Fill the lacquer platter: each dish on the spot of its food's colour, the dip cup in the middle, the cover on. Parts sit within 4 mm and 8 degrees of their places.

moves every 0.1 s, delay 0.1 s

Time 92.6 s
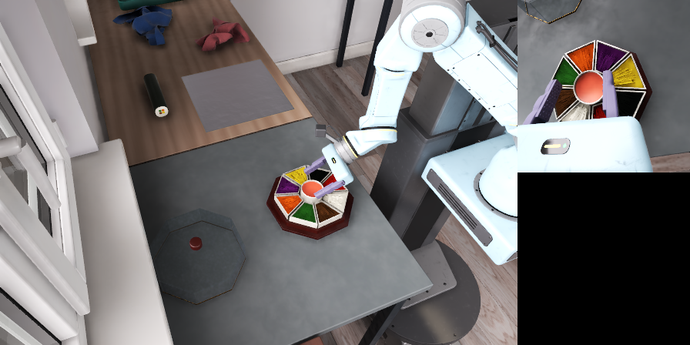C549 R529690416420557480476500597066e574581412

R472478480500501500500
R465482475500502500500
R461490472e501497476
R460496472500501500500e496504480
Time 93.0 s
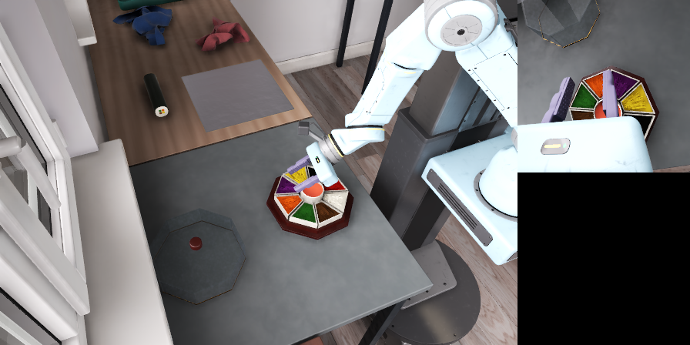C549 R514683406420557482478500597044e577577401

R460499473500502500500e493508479
R460499471e492510478
R460500471500501500500e491512479
R460500473500502500500e490514480
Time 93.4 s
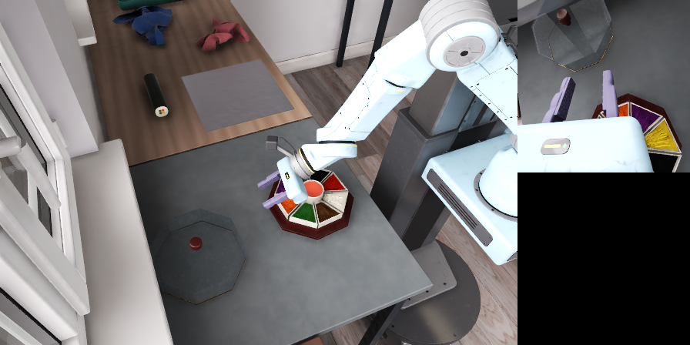C549 R497683394420557483480500598044e573581392

R460501472e490516481
R461501472500501500500e490517482
R461501472500501500500e489519481
R462502473500501500500e489522476
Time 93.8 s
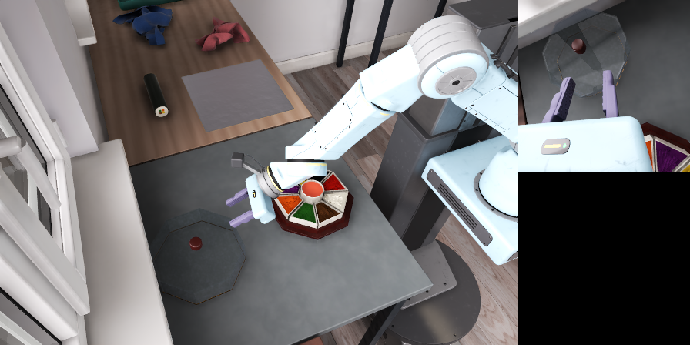C549 R479683382420558485482500598044e569589383

R466504476501501501500e490523478
R471505479501501501500
R481505487500501500500
R490504493500501500500
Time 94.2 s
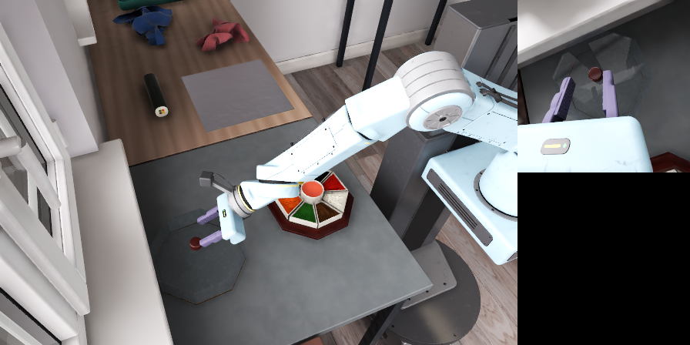C549 R466685373419558487484500599044e565597377

R496503498
hold
R500501501
R500501501
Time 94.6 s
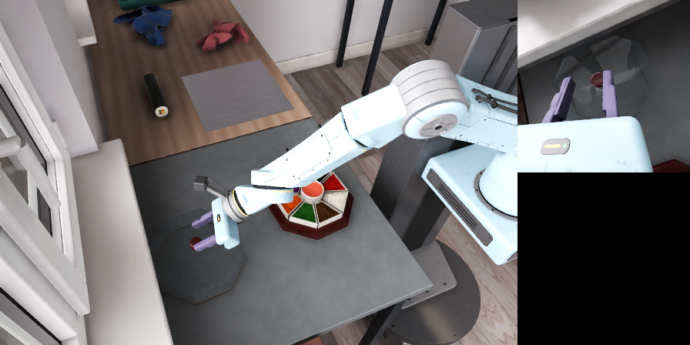C549 R465686372419558487484500599044e564599376

hold
hold
hold
R498503500
R495507500
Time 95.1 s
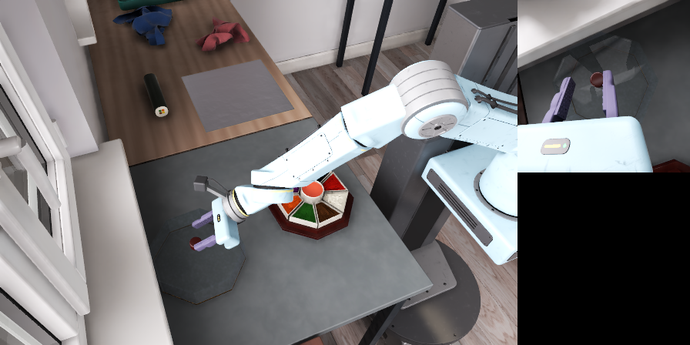C549 R465686372419557487484500599044e564600376

R494513499
R495517499
R498519500
R499516500
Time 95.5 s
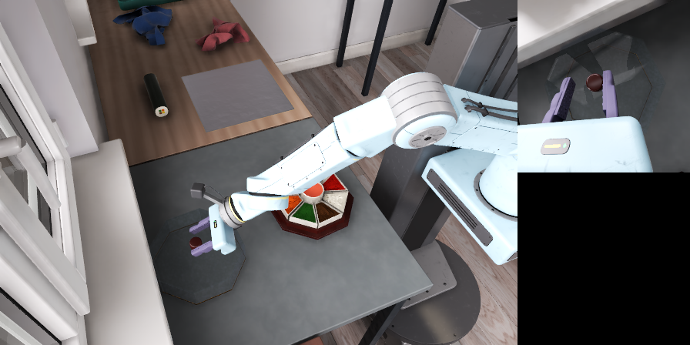C549 R463693372419558487484500599044e561606375

R500511499
R501506497
R501503498499500500500
R500501499
